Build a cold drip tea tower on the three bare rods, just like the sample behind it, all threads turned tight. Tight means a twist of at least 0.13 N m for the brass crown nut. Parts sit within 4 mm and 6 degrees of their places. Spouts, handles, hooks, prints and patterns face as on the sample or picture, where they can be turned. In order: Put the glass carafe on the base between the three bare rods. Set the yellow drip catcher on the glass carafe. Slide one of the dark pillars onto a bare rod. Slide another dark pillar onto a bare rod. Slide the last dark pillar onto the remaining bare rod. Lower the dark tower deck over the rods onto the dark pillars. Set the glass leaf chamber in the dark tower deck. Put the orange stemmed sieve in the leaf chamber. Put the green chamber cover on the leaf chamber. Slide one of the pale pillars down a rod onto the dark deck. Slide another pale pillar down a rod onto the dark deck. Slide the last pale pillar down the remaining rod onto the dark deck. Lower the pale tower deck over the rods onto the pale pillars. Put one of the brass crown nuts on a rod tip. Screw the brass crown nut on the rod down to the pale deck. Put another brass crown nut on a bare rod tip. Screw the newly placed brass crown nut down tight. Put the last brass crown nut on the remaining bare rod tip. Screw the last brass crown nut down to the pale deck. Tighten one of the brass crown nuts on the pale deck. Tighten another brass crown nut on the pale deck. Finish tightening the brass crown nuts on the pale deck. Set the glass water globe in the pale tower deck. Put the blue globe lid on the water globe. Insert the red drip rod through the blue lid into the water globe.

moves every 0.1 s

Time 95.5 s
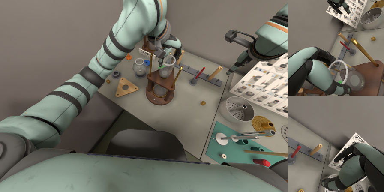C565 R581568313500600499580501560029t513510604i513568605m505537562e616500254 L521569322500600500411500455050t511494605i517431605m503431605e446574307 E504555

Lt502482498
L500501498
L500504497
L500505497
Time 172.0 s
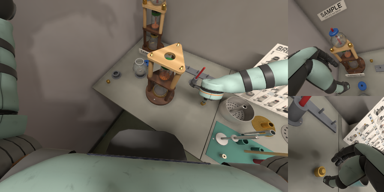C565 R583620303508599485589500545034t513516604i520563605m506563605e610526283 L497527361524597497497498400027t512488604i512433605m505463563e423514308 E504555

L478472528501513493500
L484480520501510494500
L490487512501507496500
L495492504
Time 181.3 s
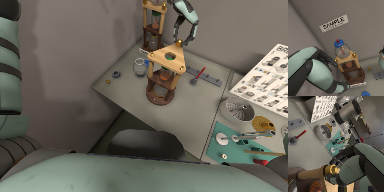C565 R531558337489598483584499445020t512521604i520553606m506555606e554500296 L488515373533594492477500403027t512488604i512433605m505463563e425515308 E504555

Rt500498500i500503500m500502500
R500499498t500497500i500503500m500503500
Rt500492500i500510500m500509500
Rt500490500i500513500m500512500
hold
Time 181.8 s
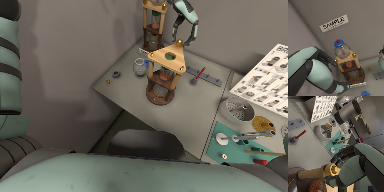C565 R531558337489598483584499445031t512517604i520560606m506561606e554500296 L488515373533594492477500403027t512488604i512433605m505463563e425515308 E504555

hold
Rt501498500i500502500
hold
R504499496502500499500e508503501
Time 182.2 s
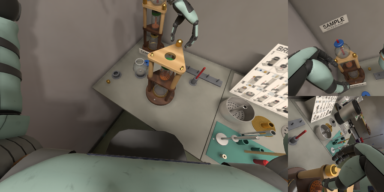C565 R531558337490598483584499445045t513510604i520568606m506568606e554500296 L488515373533594492477500403027t512488604i512433605m505463563e425515308 E504555

R509498491505500497500
R512498491507499496500
R513498498508498495500
R513498500508498495500t500502500
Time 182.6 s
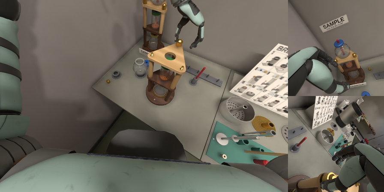C565 R536557335496600494585500447050t513506604i520568606m506568606e562499295 L488515373533594492477500403027t512488604i512433605m505463563e425514308 E504555

R513499497507498496500t500505500
R512499492505498497500t499507500
R509499487503497499500t498507500 L502498497
R503499485501497500500t496507500
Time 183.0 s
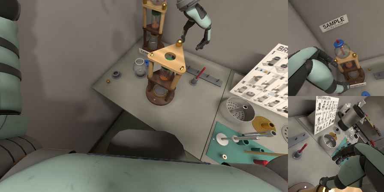C565 R540557332499600501587501450044t518511605i520568606m506569606e568497292 L488515373533594492477500403027t512488604i512433605m505463563e425514307 E504555

R496498485499497500500t493505500
R490498489t493501500
R486499495500498500500t495498500
R487500502500497500500
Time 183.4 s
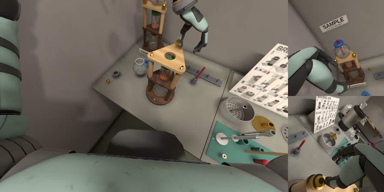C565 R536557330500600501588501453040t510516604i520568606m506569606e568496293 L488515373533594492477500403027t512488604i512433605m505463563e425514308 E504555

R490500508499497500500t500495500
R494499511500497500500t501495500
R500499512t504494500
R506499511500498500500t505496500
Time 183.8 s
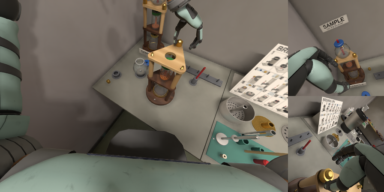C565 R534557335500600500590500457047t507508604i520568606m506569606e563497294 L488515373533594492477500403027t512488604i512433605m505463563e426514308 E504555

R511499508500497500500t507499501
R514499503
R516499497501498500500t505505501
R513499491500497500500t503506500
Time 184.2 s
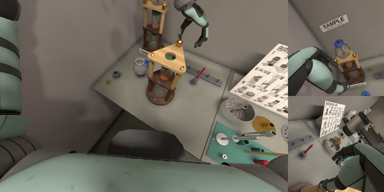C565 R539557336500600500592500460050t517506605i520568606m506569606e566497292 L488515373533594492477500403027t512488604i512433605m505463563e425514308 E504555

R507499487500497500500t500507500
R501499485500497500500t497506499
R495498486t494504500
R489498490500497500500t493500500
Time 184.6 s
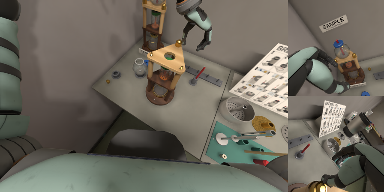C565 R539557331499600501593501463039t516517604i520568606m506569606e569495291 L488515373533594492477500403027t512488604i512433605m505463563e425514308 E504555

R485499496t493497500
R486500502500497499500t495494500
R488500509500497500500t498492500
R494499512500498500500t500492500
